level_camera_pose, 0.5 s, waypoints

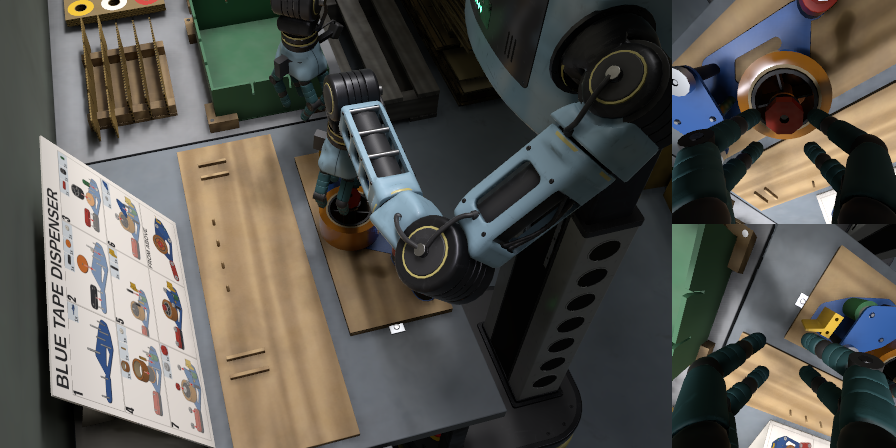R -65 932 985, 0 100 0, 71 0 -71, 32, tips 19 -24 131, 19 24 131, -19 23 131, -19 -23 131. L -3 963 807, -8 100 3, -34 0 -94, 42, tips 19 29 131, 19 -29 131, -19 -29 131, -19 29 131. Base. Camera 1063, -1 79 61, 100 1 0
R484733496500600500571500429032t500500500i500500500m500500500r500500500 L499741452492600503466500406042t500500500i500500500m500500500r500500500 B500500500

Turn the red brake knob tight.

R484733496500600500571500429031 L499741452492600503469500405028t500495500i500508500m500507500r500495500
